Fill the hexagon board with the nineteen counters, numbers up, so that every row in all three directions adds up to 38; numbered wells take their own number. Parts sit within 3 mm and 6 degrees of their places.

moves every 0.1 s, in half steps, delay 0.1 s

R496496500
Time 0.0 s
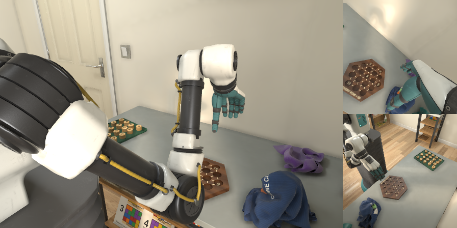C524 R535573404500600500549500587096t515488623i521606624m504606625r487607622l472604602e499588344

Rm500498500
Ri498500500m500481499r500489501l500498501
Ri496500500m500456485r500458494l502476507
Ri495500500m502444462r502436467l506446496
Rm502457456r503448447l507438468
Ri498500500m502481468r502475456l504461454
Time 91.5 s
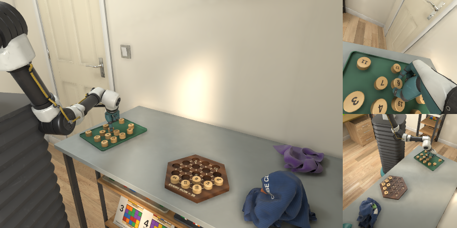C524 R415638523500600500466500594016t515524624i515565625m506544568r490540560l479540554e398583427

R505456492500504500500m500500497r500501498l500501498
R518452482500510500500
R535460467500518500500m500501497r499501498l500501499
R555472447500528500500
R575480431500538500500
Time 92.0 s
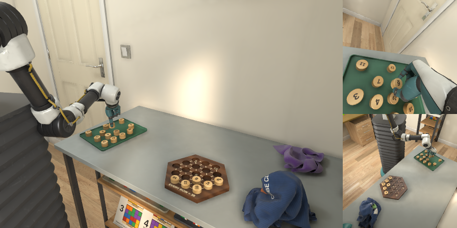C524 R418630519500600500472500596016t515524624i515565625m506544564r490541557l479541552e400584423

R590488418500544500500r500502499l500501499
R601494409500550500500
R603496407500552500500
R603498405500554500500
R605496405500554498500
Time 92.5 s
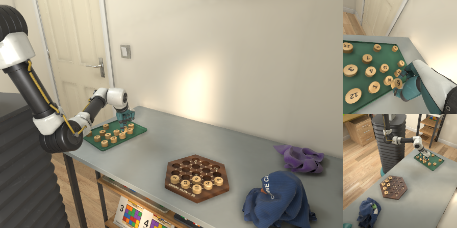C524 R443627498499600500514500599016t515524624i515565625m506545563r490543556l478542551e418584396

R605498405500554498500
R605498405498552500500
R605498405498552500500
R605498405500554500500
R605498407500554500500
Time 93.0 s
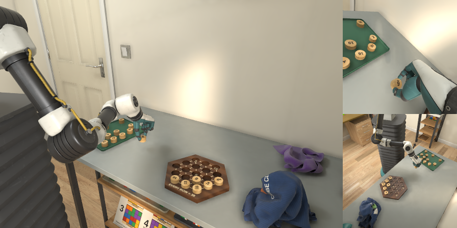C524 R469627475500600500555500584016t515524624i515565625m506545563r490543556l478542551e439569375

R605498405500554500500
R607496405500554498500
R607498405498554498500
R605498407500554500500
R605498407500554500500
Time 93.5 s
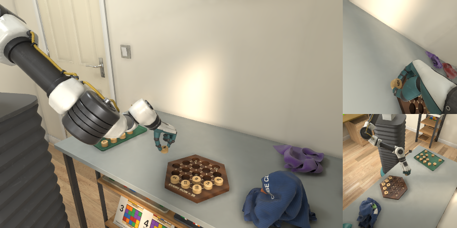C524 R495627452500600500585500552016t515524624i515565625m506545563r490543556l478542551e456545366

R605498405500556500500
R601500411498552500500
R594502416498548500500
R579502429500542500500
R564500442500534498500
